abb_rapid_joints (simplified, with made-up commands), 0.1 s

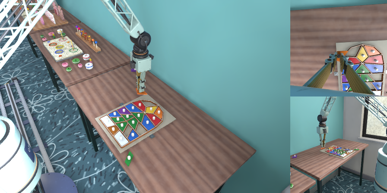R joints 1 47 100 2 34 9, 831 -13 91, 0 2 -100, -20 -98 -2, 13. Torso joints 154. Base. Camera 278 -800 863, 45 60 -66, 80 -60 0
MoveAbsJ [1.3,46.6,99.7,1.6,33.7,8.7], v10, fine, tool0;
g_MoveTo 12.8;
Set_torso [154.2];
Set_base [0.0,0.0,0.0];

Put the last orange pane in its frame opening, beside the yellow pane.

MoveAbsJ [4.6,47.3,99.1,0.7,33.6,-3.4], v300, fine, tool0;
g_MoveTo 11.6;
Set_base [0.0,-0.2,0.0];
